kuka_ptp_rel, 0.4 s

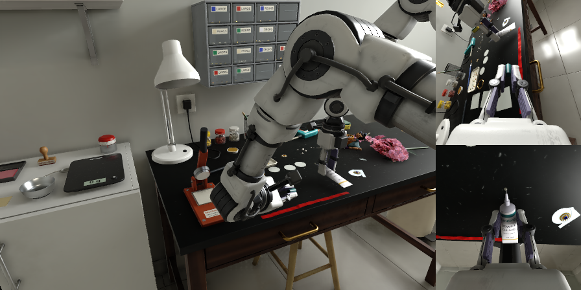R joints 136 17 112 -28 -25 41, 507 -331 39, 1 1 -100, -45 -89 -1, 28. L joints 118 -17 93 89 -77 158, 528 -65 86, -17 -92 -35, -63 37 -68, 10. Torso joints 530. Camera 310 498 467, 57 -73 -39, -80 -60 -4

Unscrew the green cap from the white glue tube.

R: PTP_REL {A1 -2.40, A2 0.15, A3 -0.39, A4 -1.58, A5 1.93, A6 1.71}
R: GRIP(24.1)
L: GRIP(7.1)
